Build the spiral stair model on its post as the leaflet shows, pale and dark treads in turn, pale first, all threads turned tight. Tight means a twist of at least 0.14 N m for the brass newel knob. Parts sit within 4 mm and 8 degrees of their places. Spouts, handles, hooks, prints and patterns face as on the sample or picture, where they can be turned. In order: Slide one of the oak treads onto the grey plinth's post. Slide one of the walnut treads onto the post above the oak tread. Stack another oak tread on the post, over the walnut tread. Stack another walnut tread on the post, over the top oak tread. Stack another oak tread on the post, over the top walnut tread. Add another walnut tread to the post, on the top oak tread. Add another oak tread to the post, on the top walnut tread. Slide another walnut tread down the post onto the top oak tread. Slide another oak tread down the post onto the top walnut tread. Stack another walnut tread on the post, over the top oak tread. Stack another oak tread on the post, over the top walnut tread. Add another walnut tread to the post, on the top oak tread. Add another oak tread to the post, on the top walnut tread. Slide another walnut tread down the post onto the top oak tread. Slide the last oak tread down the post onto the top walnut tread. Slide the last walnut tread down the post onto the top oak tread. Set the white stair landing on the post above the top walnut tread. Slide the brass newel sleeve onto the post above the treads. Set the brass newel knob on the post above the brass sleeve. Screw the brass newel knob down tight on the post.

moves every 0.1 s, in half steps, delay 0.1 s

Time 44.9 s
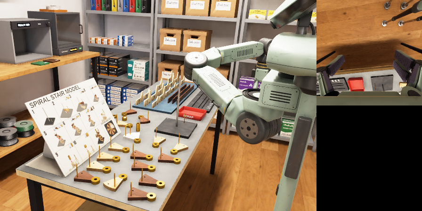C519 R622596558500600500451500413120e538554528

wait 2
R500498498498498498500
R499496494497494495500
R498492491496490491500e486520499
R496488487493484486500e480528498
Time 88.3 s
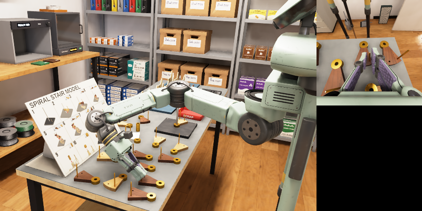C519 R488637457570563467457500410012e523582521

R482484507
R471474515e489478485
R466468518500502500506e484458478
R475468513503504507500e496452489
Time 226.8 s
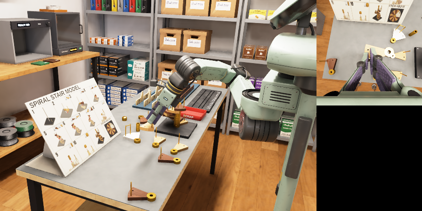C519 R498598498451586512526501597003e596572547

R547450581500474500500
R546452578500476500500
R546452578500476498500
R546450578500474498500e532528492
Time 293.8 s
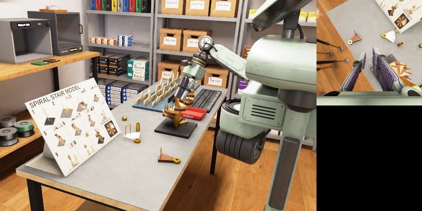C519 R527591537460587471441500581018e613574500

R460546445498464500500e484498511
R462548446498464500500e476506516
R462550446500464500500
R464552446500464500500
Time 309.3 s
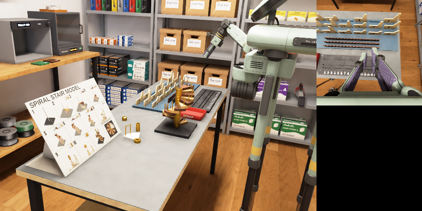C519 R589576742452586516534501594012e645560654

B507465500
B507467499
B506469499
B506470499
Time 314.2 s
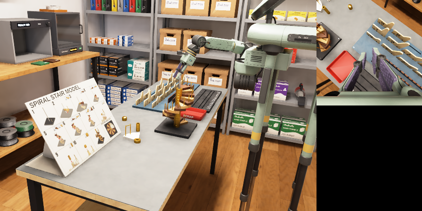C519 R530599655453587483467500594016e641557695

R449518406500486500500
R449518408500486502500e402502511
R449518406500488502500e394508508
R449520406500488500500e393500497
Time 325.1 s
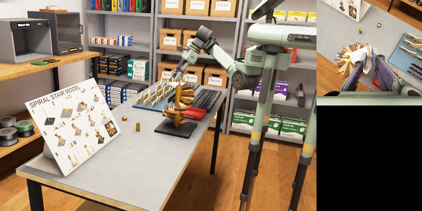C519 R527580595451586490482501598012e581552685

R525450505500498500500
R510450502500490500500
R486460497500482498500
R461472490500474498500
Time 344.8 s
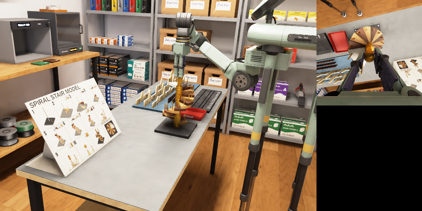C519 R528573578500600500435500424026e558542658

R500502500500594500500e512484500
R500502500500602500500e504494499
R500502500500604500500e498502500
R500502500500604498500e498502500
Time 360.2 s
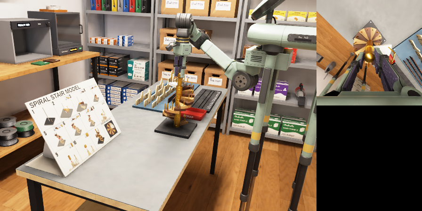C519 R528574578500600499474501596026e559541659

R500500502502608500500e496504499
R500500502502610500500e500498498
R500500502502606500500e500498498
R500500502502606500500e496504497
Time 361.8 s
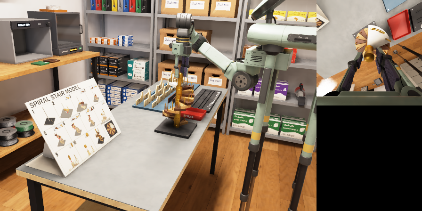C519 R528574578500600500564500577036e554547658

R500500500500394500500e490516498
R500498500500392500500e496506499
R500500500500392500500e502496500
R500500500500392500500e498502500
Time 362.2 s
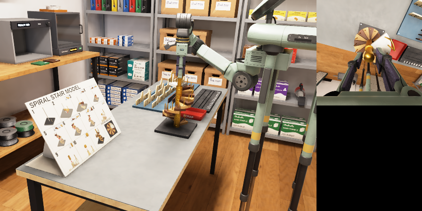C519 R528574578500600500490500599036e553549657

R500500500500392500500e496506499
R500500500500394500500e502498500
R500500500500394500500e507492504
R500500500500394500500e500500500
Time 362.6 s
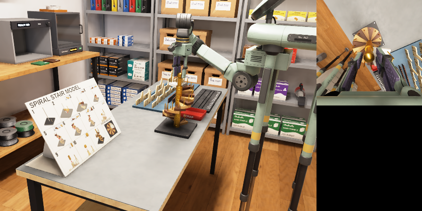C519 R528574578500600500421500561036e553549657

R500500500500394500500e498502500
R500500500500394500500e502498502
R500500500500390500500e498504500
R500500500500394500500e498504500
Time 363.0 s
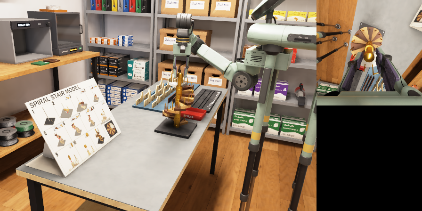C519 R528574578500600500401500486036e552549657

R500500500500392500500e502498500
R500500500500392500500e502496500
R500500500500392500500e500500500
R500500500500392500500e500500500
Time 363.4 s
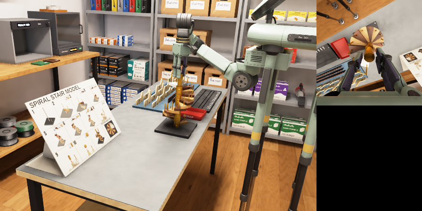C519 R528574578500600500442500419036e552549657

R500500500500394500500e500500500
R500500500500394500500e500500500
R500500500500394500500e498502500
R500500500500390500500e498502500
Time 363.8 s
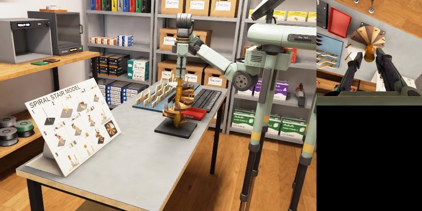C519 R528574578500600500518500402036e552550657

R500500500500396500500e500498498
R500500500500410500500
R500500500500432500500
R500500500500462500500
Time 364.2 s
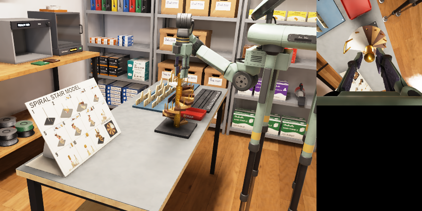C519 R528574578500600500575500434036e550552657

hold
R500500500500498500500
R500500500500500500464
hold
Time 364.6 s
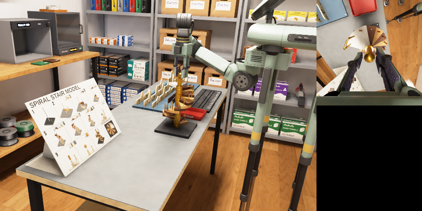C519 R528574578500600500579500438036e550553656

hold
hold
hold
hold
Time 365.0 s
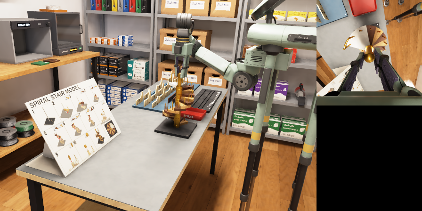C519 R528574578500600500578500438026e550553656

hold
hold
R498500500500526500500e511482504
R498500500500556500500
R498500500500582500500
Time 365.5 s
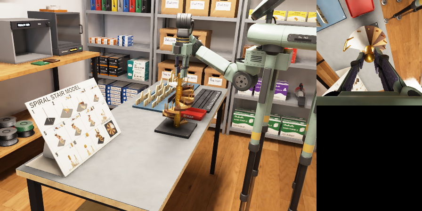C519 R529574578500600500565500424026e552550657

R498500500500600500500
R498500500500606500500
R498500500502608500500e526466503
R498500500502608500500e508488500
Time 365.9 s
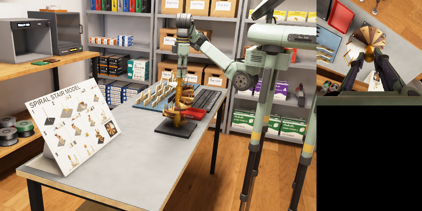C519 R529574578500600500494500400026e558541659

R498500500500608500500e502496500
R498500500500608500500e502496500
R498500502502610500500e498502500
R498500502502608500500e504496499
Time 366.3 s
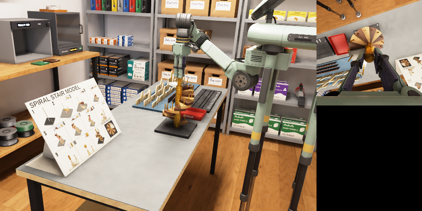C519 R529574578500600499424500435026e558541659

R498500502502606500500e506492499
R500500502502608500500e500498498
R500500502500608500500e496502499
R500500502500610500500e498500500
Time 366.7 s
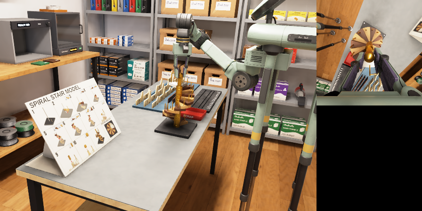C519 R528574578500600500400500499026e559541659

R500500502500610498500e500498498
R500500502500608498500e498502498
R500500502500608500500e496506499
R500500502500610498500e498502500
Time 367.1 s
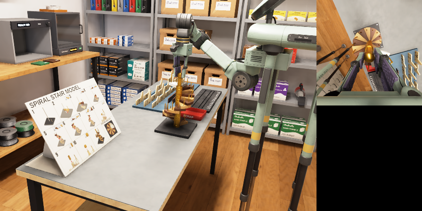C519 R528574578500600500438500578026e559541659

R500500502500606498500e500498500
R500500502500606500500e502498500
R500500502500608500500e504496501
R500502500500608500500e502498500
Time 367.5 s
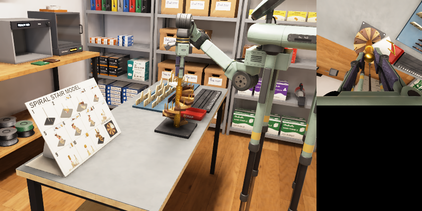C519 R528574578500600500513500599026e559540659

R500502500500608500500e498504502
R500502500500606500500e496506501
R500502500500604500500e504496501
R500502500500588500500e504498501
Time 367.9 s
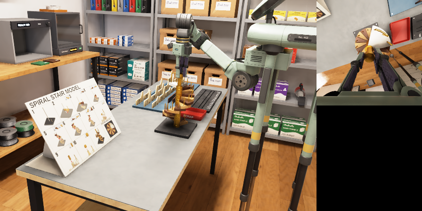C519 R528574578500600500580500560026e559540658

R500500500500568500510e500504502
R500500500500540500500
hold
hold
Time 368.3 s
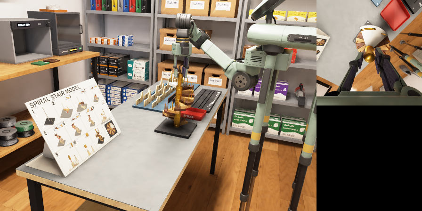C519 R528574578500600500595500531035e559540658

R500500500498494500500
R500500500498472500500
R500500500500446500500
R500502500500420500500e467542493
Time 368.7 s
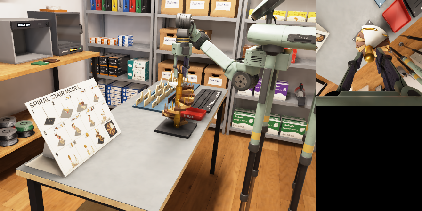C519 R528574578500600500590500544036e558541659

R500500500500402500500
R500500500500396500500e479528494
R500500500502394500500e496504497
R500500500500390500500e496504497
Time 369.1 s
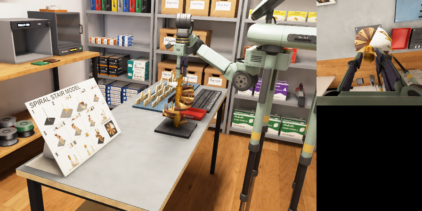C519 R528574578500600500528500596036e553549657

R500500500500394500500e498502500
R500500500500392500500e504496503
R500500500500394500500e504496503
R500500500500394500500e500500500
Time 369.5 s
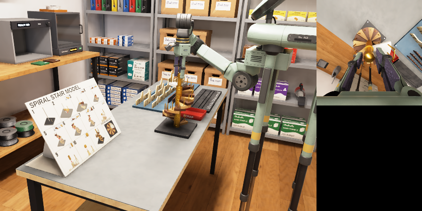C519 R528574578500600500450500587036e553549657

R500500500500394500500e500500500
R500500500500394500500e500502500
R500500500500392500500e500502502
R500500500500392500500e500502502
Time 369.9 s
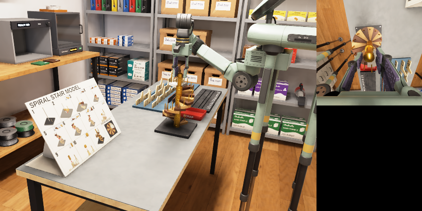C519 R528574578500600500403500526036e552549657

R500500500500390500500e500502502
R500500500500392500500e500500500
R500500500500392500500e505494503
R500500500500390500500e500502500
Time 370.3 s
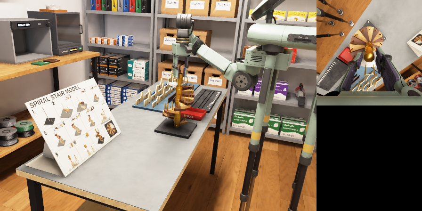C519 R528574578500600500410500456036e552550657

R500500500500394500500e496506499
R500500500500392500500e502496500
R500500500500394500500e500500500
R500500500500394500500e496506499
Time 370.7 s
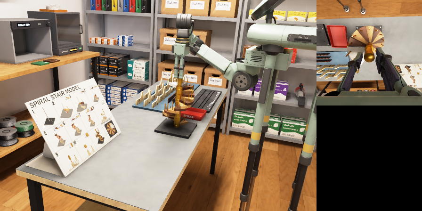C519 R528574578500600500479500402036e552550657

R500500500500394500500e502496500
R500500500500390500500e506490501
R500500500500394500500e498502498
R500500500500410500500
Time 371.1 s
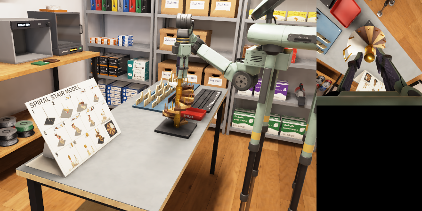C519 R528574578500600500555500416036e552549657

R500500500500430500500
R500500500500460500500
hold
hold
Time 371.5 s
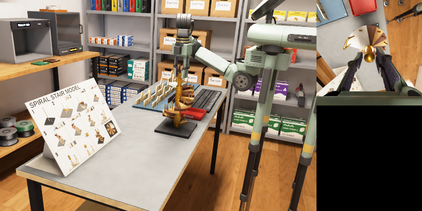C519 R528574578500600500579500439036e550554656

R500500500500500500464
hold
hold
hold
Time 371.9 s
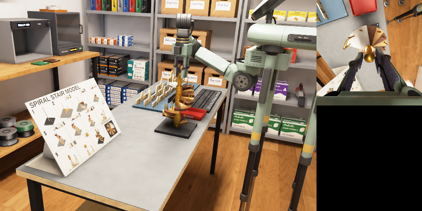C519 R528574578500600500579500439027e550554656

hold
hold
hold
hold
R500500500500528500500
